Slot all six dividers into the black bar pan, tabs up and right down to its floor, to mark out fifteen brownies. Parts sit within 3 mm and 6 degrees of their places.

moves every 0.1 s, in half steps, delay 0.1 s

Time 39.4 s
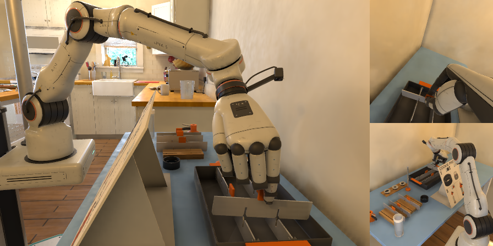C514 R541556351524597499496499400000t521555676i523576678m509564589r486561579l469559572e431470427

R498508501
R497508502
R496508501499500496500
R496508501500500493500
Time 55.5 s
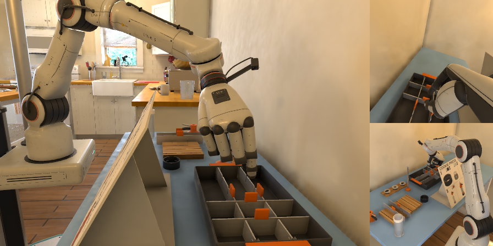C514 R537549372532595499496501400006t521547676i522586678m509562597r486558587l469557578e419460438

R470438582m500500503l501499506
R468442583m500500503r500500503
R468446586r500500503
R467450589r500500503
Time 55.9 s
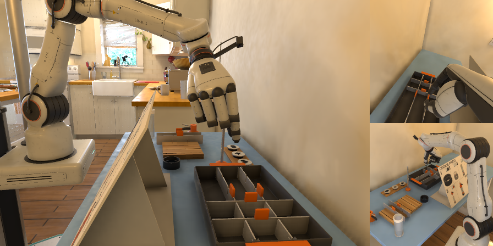C514 R530535389532595499497500400006t521547676i522586679m509562604r486557590l470555584e408453445

R467454591503498501500
R467464591
R467472596501498502500r500500501
R467480599501498502500
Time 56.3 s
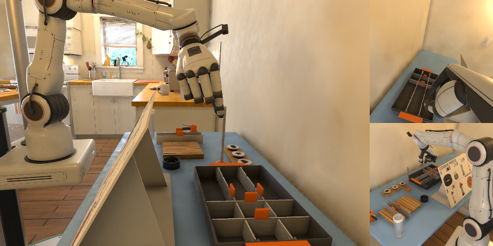C514 R523525408533594499497500400006t521547676i522586679m509562605r486557593l470555585e397450451

R465490600
R464500598503498501500
R464512598
R464520598501496502500
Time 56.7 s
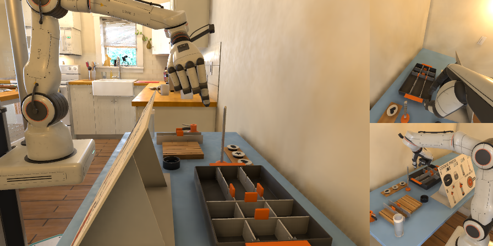C514 R515523430533594499498500400006t521547676i522586679m509562605r486557594l470555585e389449453

R467532596
R468540593
R468548590
R469552587503498501500
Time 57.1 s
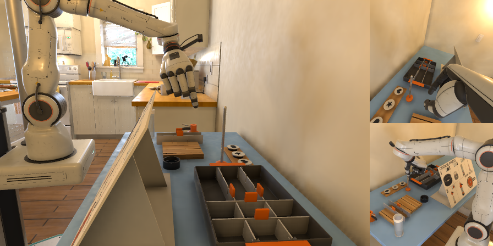C514 R508529450533594499499500400006t521547676i522586679m509562605r486557594l470555585e386448455

R469554585
R470556582
R470562582503498501500
R471564576
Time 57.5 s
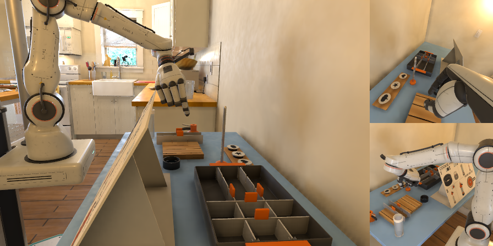C514 R501540469533594500499500400006t521547676i522586679m509562605r486557594l470555585e389449458

R477558563
R482552545
R489544524
R496534508503498501500
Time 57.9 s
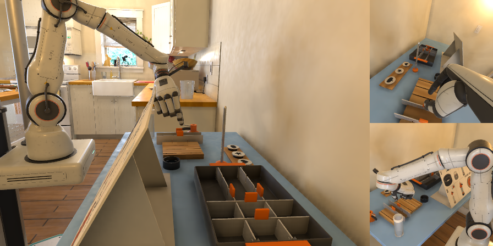C514 R496553483533594500500500400006t521547676i522586679m509562605r486557594l470555585e394450463

R500518500
R499504498501498502500
hold
hold
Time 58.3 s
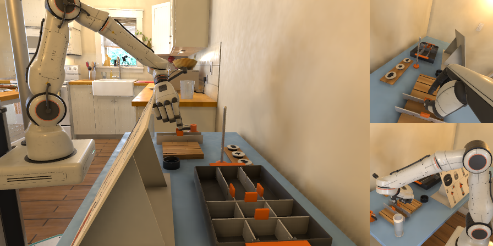C514 R496558484533594501501501400006t521547676i522586679m509562605r486557594l470555585e395450465

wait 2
R501498497
R499500496
R499500496
hold
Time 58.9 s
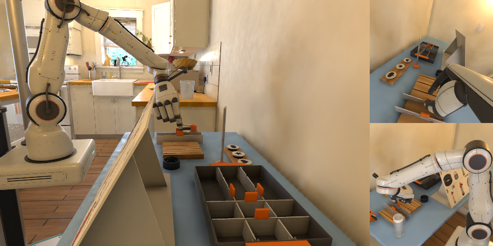C514 R496558484533595501501501400006t521547676i522586679m509562605r486557594l470555585e395450465

hold
R499508498t500502500i500496499
R499520498t500504500i500494500
R499528498t500504500
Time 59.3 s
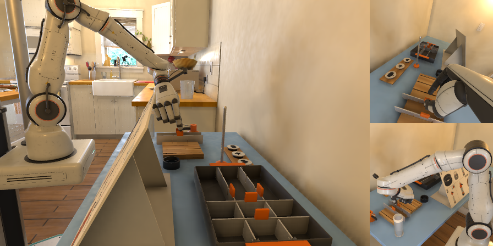C514 R496559484533595501501501400004t521548676i522584678m509562605r486557594l470555585e396451465

R499530498502500499500t500504500i500495500
R499520498t500504500i501494500
R498508497t500504500i501494500
Rt500504500i501495500
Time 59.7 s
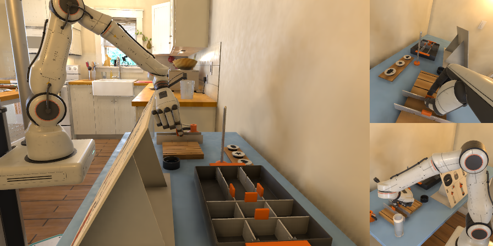C514 R496565484533594502501501400000t521552677i523578679m509562605r486557594l470555585e398451466

Rt501503499i501495498
Rt501510496i502488495m500500496r500500496l500501497
Rt502517494i503482493l501500496
Rt502518494i503482493m500500495r500500496l501501496
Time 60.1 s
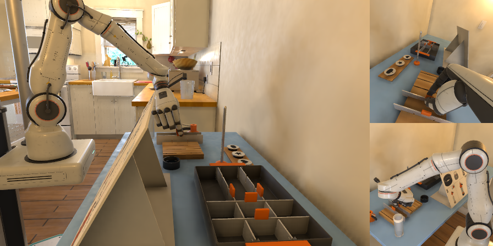C514 R496565484533594502501501400000t521553676i524576678m509562603r486557592l470556583e398451466

Rt502518494i503482493m500500495r500500496l501501496
R500496500r500500496
R499486498m500500496r500501496l500501497
R499474498i503482493m500500496r500501496l500501497
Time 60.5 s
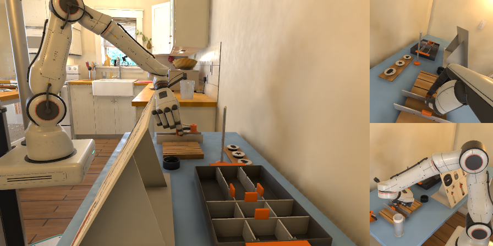C514 R496564484533594501501501400000t522554676i524575678m509562597r486557587l470557578e398451466

R499456498
R501440497m500500496r499501496l500501497
R503422486m500500496l500501497
R509410473
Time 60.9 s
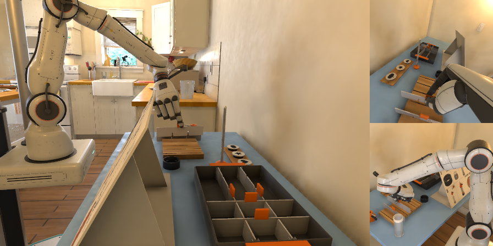C514 R496554484533594502501502400000t522554676i524575678m509562593r486558582l469558575e394450464

R516406459m500502498r500502498l500501498
R519410449
R520416444498502501500
R523418440
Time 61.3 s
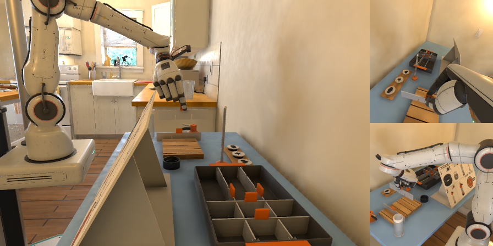C514 R500534474533595502501502400000t522554676i524575678m509564590r486560580l469560572e387449458

R525422436
R524426431499502498500
R526430430
R528432426
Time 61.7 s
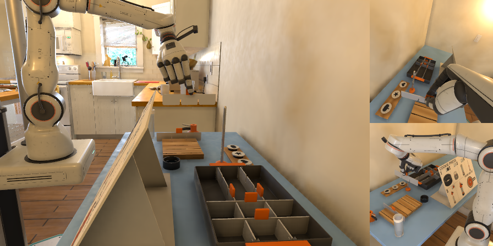C514 R505517460532595502501502400000t522554676i524575678m509564590r486560580l469560572e384448455

R529438424
R530446418
R533460411497502499500
R535474408
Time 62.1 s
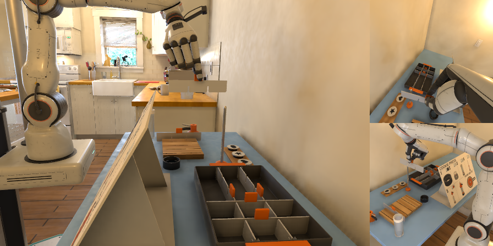C514 R512504443532595502500502400000t522554676i524575678m509564590r486560580l469560572e385448454

R535494408499502498500
R534510406498502497500
R533530409
R532544414
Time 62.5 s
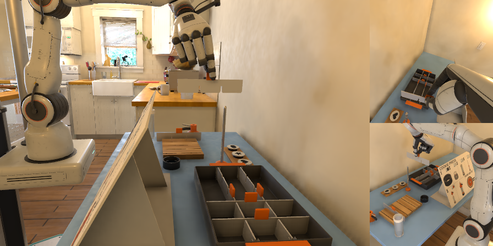C514 R520504422532595501500502400000t522554676i524575678m509564590r486560580l469560572e392449453

R529556421
R527564425499502498500
R525570429t503518494m500500499r499501499
R524572434
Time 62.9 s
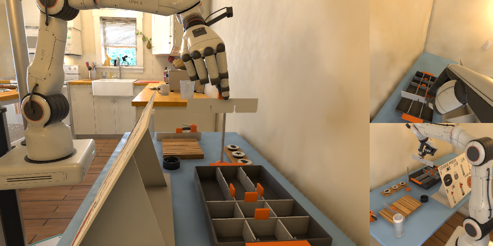C514 R527516404532595501499502400000t522554676i524575678m509564590r486560580l469560572e399451450

R523576437498502497500
R523580440
R521582441499502498500
R520580444
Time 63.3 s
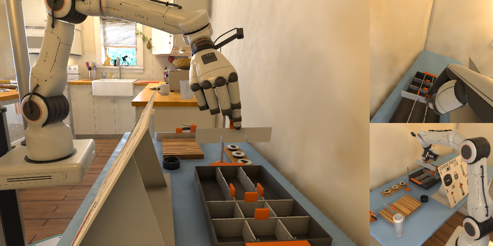C514 R533533390532595501498502400000t522554676i524575678m509564589r485561579l469560572e408453446

R517572457
R510562472
R505548485
R501534494
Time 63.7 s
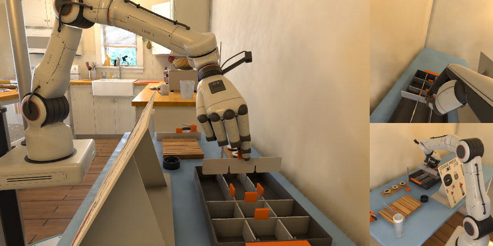C514 R537548381532595501498502400000t522554676i524575678m509564589r485561579l469560572e417458441

R498516501
R497504502
hold
hold
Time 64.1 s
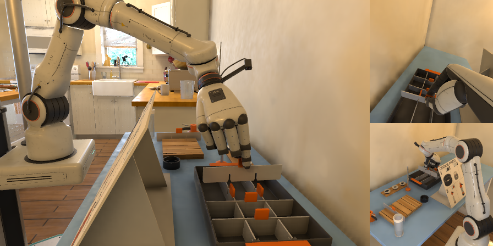C514 R537551380533594500498501400000t522554676i524575678m509564589r485561579l469560572e418459440

hold
hold
R497498502
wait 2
R498496501
hold
Rt504518494r500501500
R500498500499502506500
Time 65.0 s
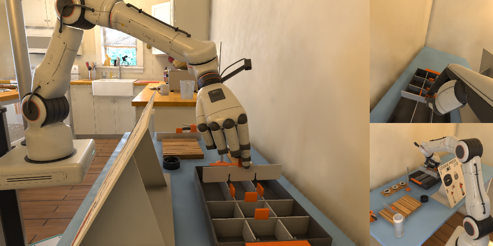C514 R537551381533594500498501400000t522554676i524575678m509564589r485561579l469560572e418458441

R504500499498506516500
R506504501498508516500
R502508503498504508500
R498508501
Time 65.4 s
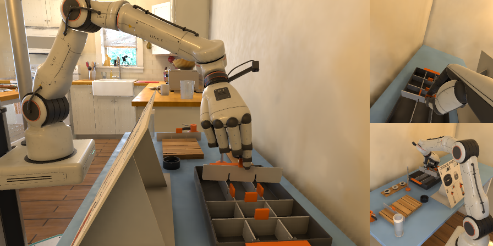C514 R538552380525597498494500400000t522554676i524575678m509564589r485561579l469560572e423461440

R497508499
R498510501
R501510502
R501508502
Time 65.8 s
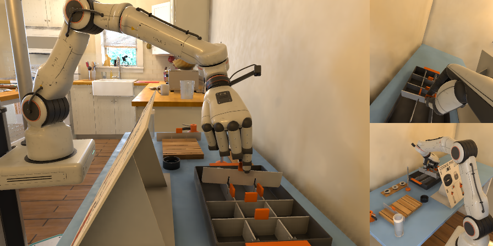C514 R538555380524597498494499400000t522554676i524575678m509564589r485561579l469560572e424462440

R501506502
R500506500
R498508501
R496508501501500497500
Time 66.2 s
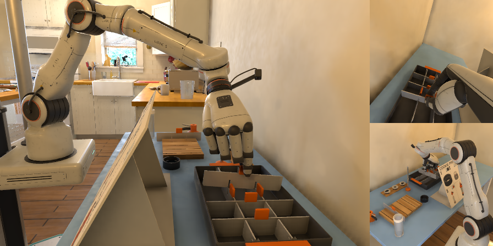C514 R538557381524597498494499400000t522554676i524575678m509564589r485561579l469560572e426463440

R496510501501500494500
R494508499500500493500
R493508500500500493500
R496508501
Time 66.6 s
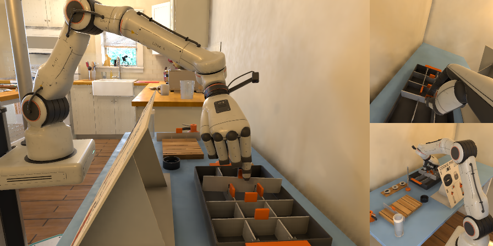C514 R538559380527596498494500400000t522554676i524575678m509564589r485561579l469560572e425462440

R496510501501500497500
R498510501
R497510499499500498500
R496510501
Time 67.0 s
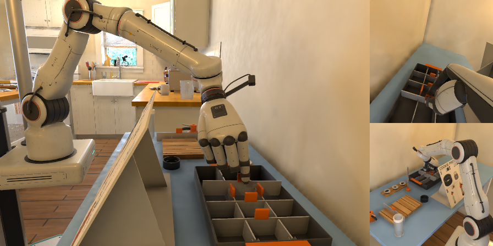C514 R538562381530595499494500400000t522554676i524575678m509564589r485561579l469560572e424462440

R497510502501500497500
R498508501
R497508499
R497508499
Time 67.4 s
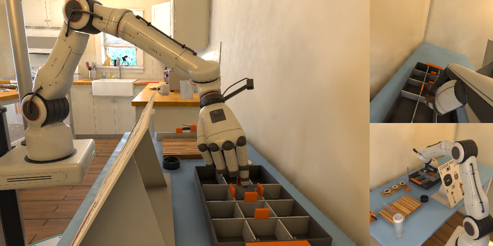C514 R537564381531595499494501400000t522554676i524575678m509564589r485561579l469560572e424462439

R496508501
hold
hold
R498500501
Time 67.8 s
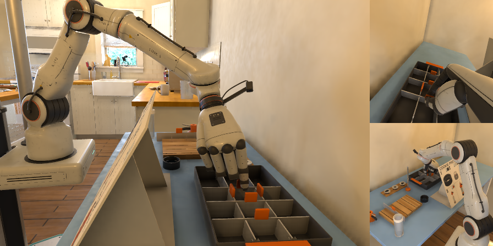C514 R537566381531595499494501400000t522554676i524575678m509564589r485561579l469560572e424462439

hold
Rt503511496i501489496
Rt500502499i500498499
R498498501t500499500i500501500
Rt500499500i500501500
R497494499t500498500i500502500
R497488499t501498500i500502500
R497472502499500498500t500493500i499509500m500498504r500498503l501498503
R494450506t500494500m500499506r500496505l500498505
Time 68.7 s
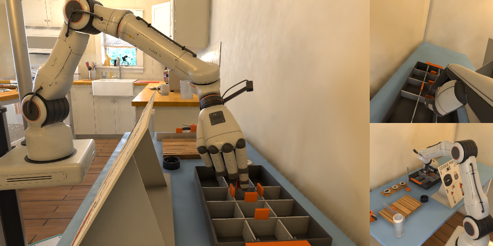C514 R537565380531595499494501400000t522551676i524578678m509564589r485561579l469560572e424462439

R489430517t499497500m500499511r500497510l501497508
R479416538i499502500m500499509l500499505
R470414556500498500500m500501506r500500506l500500504
R462422570t500501500m500500503r500500503l501500502
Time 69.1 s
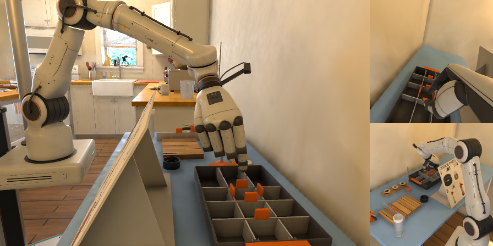C514 R535551385532595498494500400007t522546676i523587679m509562600r486557589l469557580e417458442

R458430578m500500503r500500503l501500502
R457436583503498501500m500500503r500500503l501500502
R458440585m500500503l501500502
R457446588501498502500
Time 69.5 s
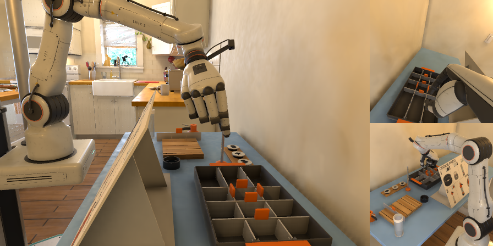C514 R526535401533594498495500400006t522547676i523586679m509562604r486557593l469557582e403452449

R457454591501498502500l501499501
R457460595
R460470596501498502500l500499501
R459482598503496501500
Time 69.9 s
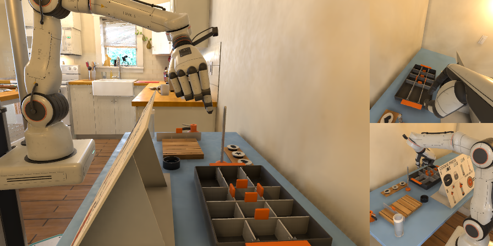C514 R517525421533594499496500400006t522547676i522586679m509562605r486557594l470556584e391449453

R460492603
R463506603
R467518603501498502500
R469530602501496502500
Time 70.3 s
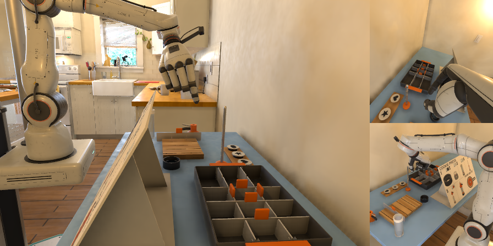C514 R508523443534594499497500400006t522547676i522586679m509562606r486557594l469555584e384448454

R470540601
R473550597
R475554593503498501500
R477560592503496501500
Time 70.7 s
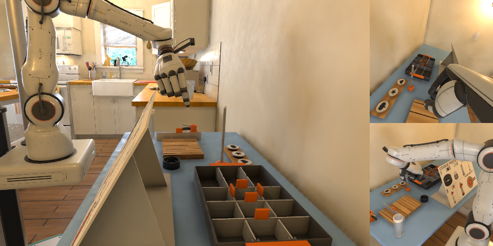C514 R502531465534594499498499400006t522547676i522586679m509562606r486557594l469555585e385448456

R477562589
R481566587
R482566581504498502500
R485562565
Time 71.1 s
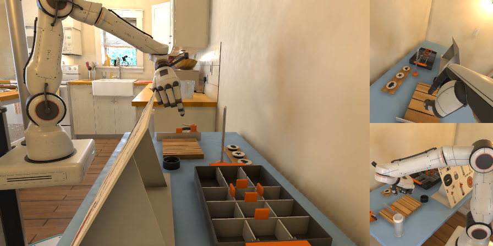C514 R497544484534594499500499400006t522547676i522586679m509562606r486557594l469555585e392450462

R490552543503496501500
R494542520
R496528505
R499514498503500501500
